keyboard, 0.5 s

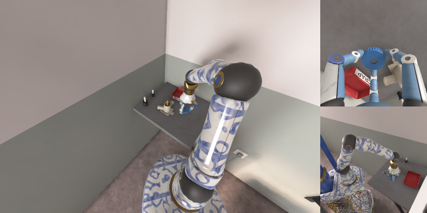R 168 588 508, 0 100 0, -99 0 13, 52, tips 0 -34 146, 30 17 146, -29 18 146. Base. Head -12 48. Camera 1437, 0 74 67, 100 0 0

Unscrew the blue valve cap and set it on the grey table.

> f28 e24 x15
